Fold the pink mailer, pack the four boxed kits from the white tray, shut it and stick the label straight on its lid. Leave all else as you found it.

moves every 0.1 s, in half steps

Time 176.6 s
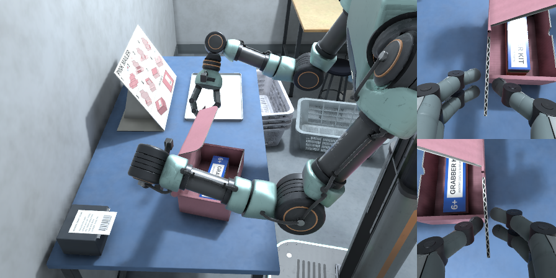C540 R497670485481581444404495526007t500488646i512512647m488514646e584641499 L477670412511581558596506474012t500515645i512486646m488485646e548638363

Rt500505500i500495500m500495500 Lt500496500i500504500m500504500
Rt500505500i500495500m500495500 Lt500496500i500504500m500504500
Rt500504500i500495500m500495500 Lt500496500i500504500m500504500
Rt500500499i500499499m500495500 Lt500496500i500504500m500505500
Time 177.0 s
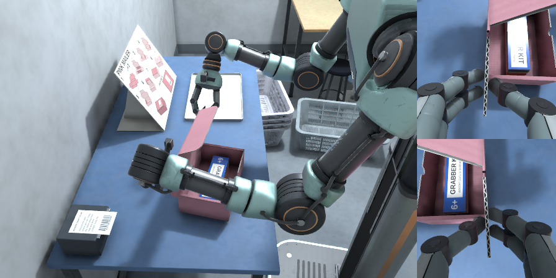C540 R497670485481581444404495526000t500492646i512509648m488509647e584641499 L477670412511581558596506474003t500510645i512490646m488490646e548638363

Rt500503499i500497499m500499500 Lt500496500i500504500m500505500
Rt500508496i500494497m500497498 Lt500498500i500505500m500505500
Rt500512495i500491497m500495497 Li500501499m500501499
Rt500513494i500490496m500493496 Lt500494497i500504498m500504498
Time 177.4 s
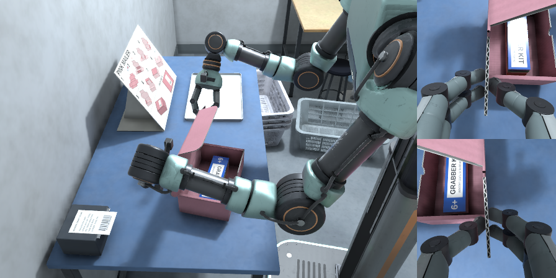C540 R497670485481581444404495526000t500493646i512508647m488509646e584641499 L477670412511581558596506474000t500509646i512491647m488492647e548638363

Lt500490495i500506497m500506497
Rt500511495 Lt500490495i500507497m500507497
Lt500490496i500508497m500508497
Lt500490496
R506498499500508500500 L506498499500492500500
R510498498498516500500 L510498498500484498500
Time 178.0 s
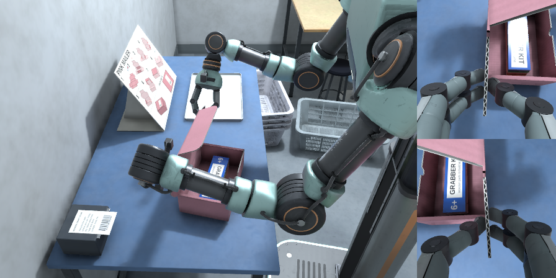C540 R497670485479581445404495528000t500493645i512508647m488509646e584641499 L477670412509581558597506476000t500507645i512492646m488492647e548638363

R516500496496528499500 L516498496501474496500
R519500494493536497500 L520500496505464493500
R524502490491542496500 L526502496508456492500
R528504488487548495500 L530502497510452490500
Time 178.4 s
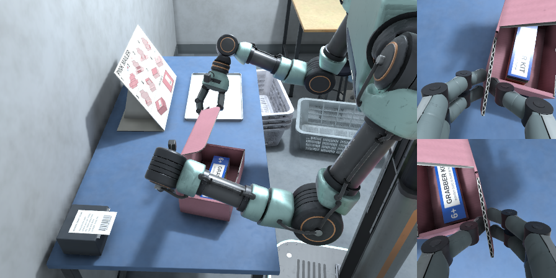C540 R500670483467579448414498551000t500493645i512507647m488510646e595644498 L480670412498579561600502501000t500508645i512493646m488491647e558641358

R529504485481550496500i500492496m500490496 L533504499514452489500i500506497m500510495
R529506483477548499500 L533506503520450489500
R528510479474548502500 L534510507524452488500
R527512475470548505500 L535512509528454489500
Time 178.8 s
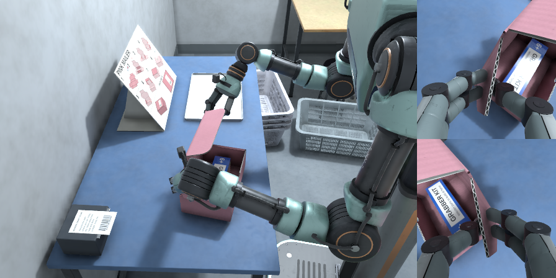C540 R505671480449571452438509578000t500493645i512507646m488511646e611646494 L487671412480571567593491537000t500508645i512494646m488490646e573644351

R523514474467544509500 L533514511533454491500
R520516473466544512500 L530514514536454494500t500490495i500505498m500509497
R516516472465542516500 L526516517536458496500
R512516473465540518500i500492497m500492498 L522516517538460497500
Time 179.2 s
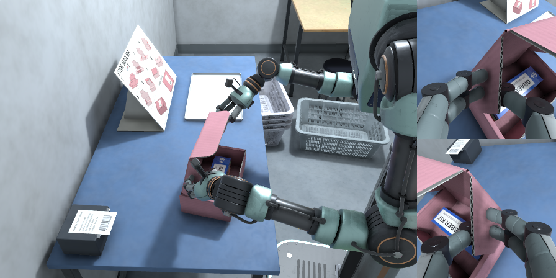C540 R509673475428555456465526590000t500492646i512507646m488510645e629645484 L493673414460555573576475560000t500509646i512494646m488491645e592644348

R509516477469534517500 L518514516537466500500
R505516478473528516500 L514514517533470503500i500504498
R502514481479522515500 L509512514527478502500
R500512484482516512500 L507510513521484503500
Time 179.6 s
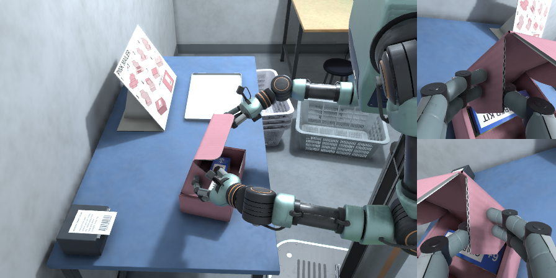C540 R511675472414538466482538591002t500491646i512508647m488513647e637641472 L496675416443538572561461569003t500510646i512493646m488487646e605642353

R504516483490506519500i500493497 L510514510517494513500
R511524485500498527500 L516522507514500524500
R515530486505496530500i500490496m500486496 L517526504512504528500i500508497m500514496
R516532488505496530500 L517528504511504530500
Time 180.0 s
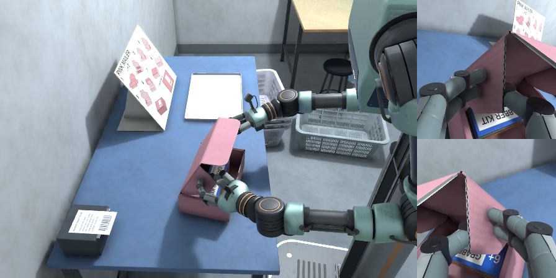C540 R514678470407523470479535591004t500491646i512509647m488515647e641639469 L499678416435523572564465569004t500510646i512491646m488486647e610641356

R514534489505494532500 L515530503511504530500
R512534489505494532500 L513530503511504530500
R508532492505494530500 L511530504511506530500
R506532492504494528500 L509528504511506528500
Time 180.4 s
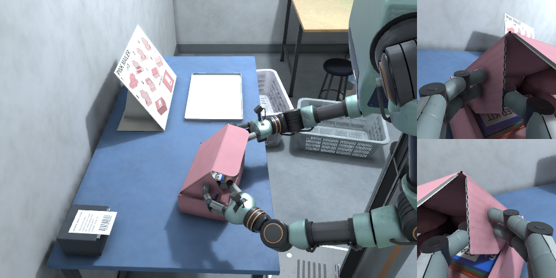C540 R517683469404503471473524593004t500491646i512509647m488515648e639641472 L502684415432503573570476567004t500510646i512491646m488486647e609642358

R503530493503494524500 L505526505510504524500
R501524496504494520500 L503520505506504519500
R499518496503494514500 L501514506505504513500
R499512496502494508500 L499508506504506507500
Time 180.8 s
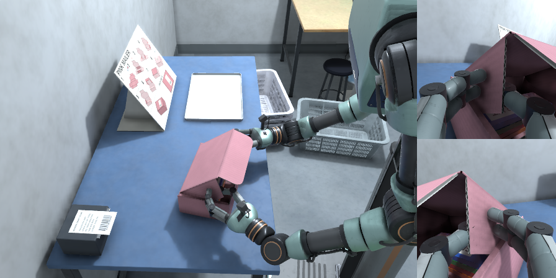C540 R518687469405489471470516594004t500491646i512509647m488515647e633643474 L504688415432490572573484566003t500510646i512492646m488486647e604644360

L497502507503506503500
L497500507
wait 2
R498504498t500512494i500491497m500487496
Rt500510496i500492498m500489497
Rt500509496i500493498m500490497
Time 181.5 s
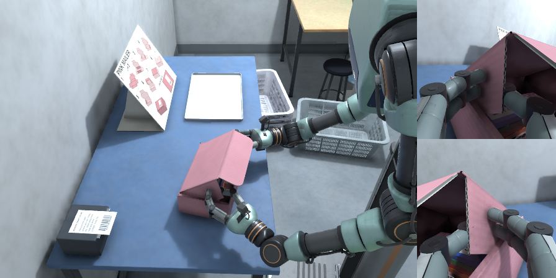C540 R518688469405488471469515594005t500490647i512509647m488515648e632643474 L504688415432488573573485566003t500510646i512492646m488486647e603644360

Rt500508497i500494499m500491498
Rt500507497i500495499m500492498
hold
R498504498t500506497i500496498m500493498 Lt500491496i500506498m500511497
L500498508t500497499i500502499m500504499
Ri500496499 Lt500501500i500499500m500499500
L499496506t500502500i500498500m500498500
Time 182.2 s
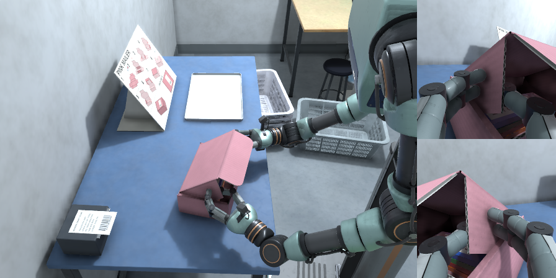C540 R518688469405488470469515594006t500490647i512509647m488515648e632643475 L504688415433488573574484566005t500510646i512491646m488485647e603644360

L498494502t500503500i500497500m500497500
Lt500504500i500496500m500496500
L498496498t500513499i500486500m500489499
L497498497t500520499i500479500m500479498
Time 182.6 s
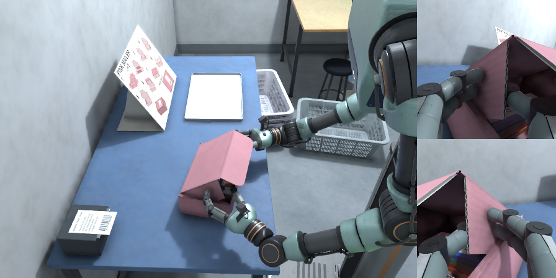C540 R518688469405488470468515594005t500490647i512508647m488514648e632643475 L503688415434488574575484565016t500516646i512486646m488480647e602644360

Rt500506498i500497499 L497498497t500519499i500480500m500481499
L500498498m500491500
Li500494500m500499500
Lt500502500
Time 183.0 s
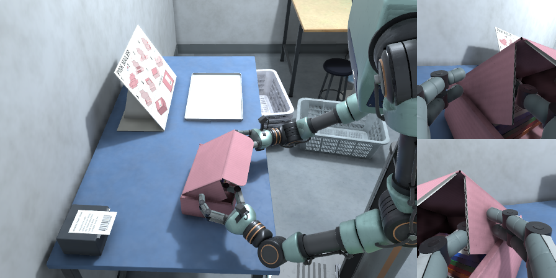C540 R518688469406488470468515593005t500490647i512508647m488514648e632643475 L503687414434488574575484564052t500535645i512466646m488465646e602644359

hold
L504500499
L517498494
L535498490
L550498487
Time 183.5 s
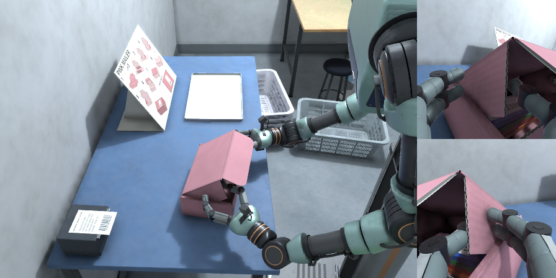C540 R518688469406488470468515593005t500490647i512508647m488514648e632643475 L507687413434488574575484564052t500535645i512466646m488465646e605643358

L557496481
L549492464
L533490447
L513486429
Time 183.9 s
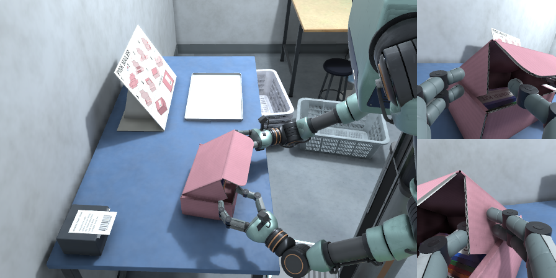C540 R518688469406488469468515593004t500490647i512508647m488514648e632643475 L517686405434488574575484564052t500535645i512466646m488465646e613639351

L497482425
L493488452
hold
L500498500
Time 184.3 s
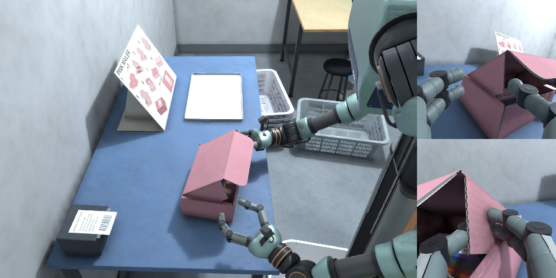C540 R518688469406488469468515593004t500490647i512508647m488514648e632643475 L516684395434488574575484564052t500535645i512466646m488465646e613637342

L500498502
L498496502496504501500t500505500i500495500m500496500
L487478507477530499500t500513500i500487500m500488500
L476456514456556496500t500513500m500488500
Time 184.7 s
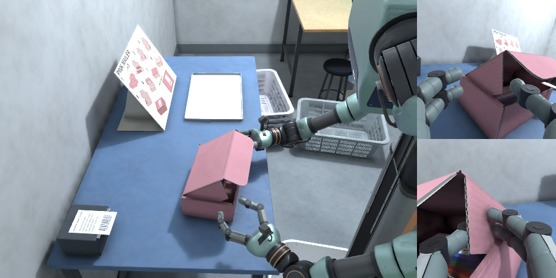C540 R518688469406488469468515593004t500490647i512508647m488514648e632643475 L516682396441493580580488558061t500540645i512462646m488462646e611636339

L471446515446570496500i500491500
R500502500 L471448517446570496500m500496500
L472450521446568496500
L476452528448564495500
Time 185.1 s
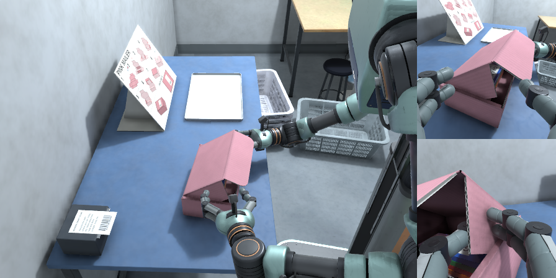C540 R518688469406488469468515593004t500490647i512508647m488514648e632643475 L510672400488530595599501512078t500548645i512453646m488453646e591633324

L485460540454554496500
L492468555464542496500
L504480571477526497500
L514492581487514499500
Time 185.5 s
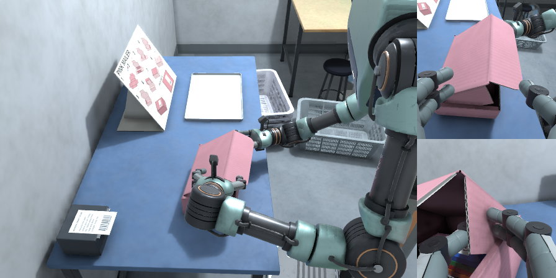C540 R518688469406488469468515593004t500490647i512508647m488514647e632643475 L509666411517554582598497481078t500548645i512453646m488453646e575641340

L521506581
L518518572
L517532556
L511536541
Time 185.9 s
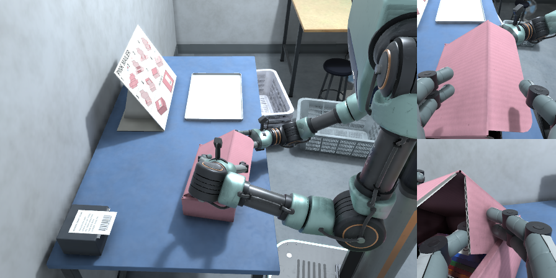C540 R518688469406488469468515593004t500490647i512508647m488514647e632643475 L513670426520556581598496479078t500548645i512453646m488453646e577646360

L507528521
L504516507
L502506500
hold
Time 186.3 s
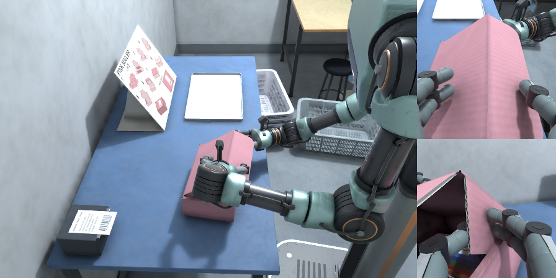C540 R518688469406488469468515593004t500490647i512508647m488514647e632643475 L513674429520556581598496479078t500548645i512453646m488453646e579646363

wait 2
R502500500t500503499i500499500m500498500
R502498500t500501500i500500501m500500501
Rt500498500i500502500m500502500
R500498502t500497500i500503500m500503500
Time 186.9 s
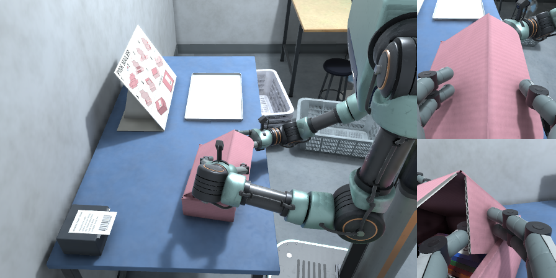C540 R518688469406488469468515593007t500489647i512509647m488515648e632643475 L513674429520556581598496479078t500548645i512453646m488453646e579646363

R500496502t500496499i500504499m500504499
Rt500491499i500508500m500507499
R502496502t500486499i500512500m500510499
R504498501t500490499m500506499
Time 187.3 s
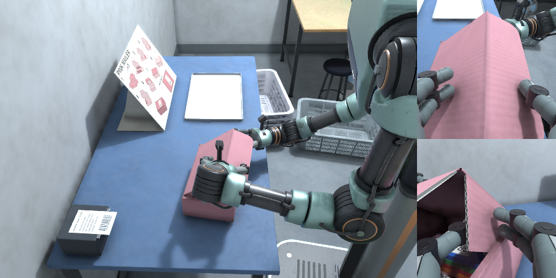C540 R518688469406488469467515593026t500478646i512518647m488523647e632643475 L513674429520556581598496479078t500548645i512453646m488453646e579646363

R518498498m500502500
R534496494t500500499m500499500
R545496492t500501500
R554496494
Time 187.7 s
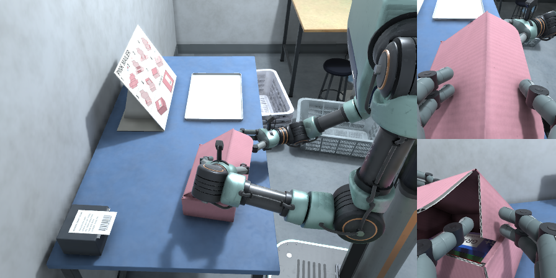C540 R525688468406488469467515593030t500476645i512523647m488523647e637642474 L513674429520556581598496479078t500549645i512453646m488453646e579646363

R552492513
R549490536
R540486561
R528482571
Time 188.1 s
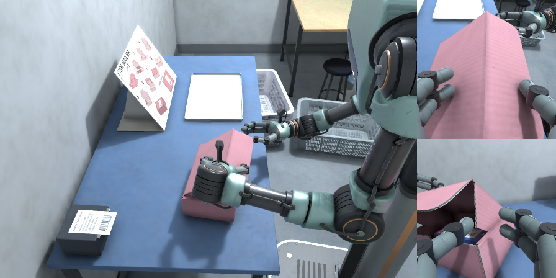C540 R535685477406488469467515593030t500476646i512523647m488523647e646639480 L513674429520556581598496479078t500549645i512453646m488453646e579646363

R515486548
R506494517
hold
hold
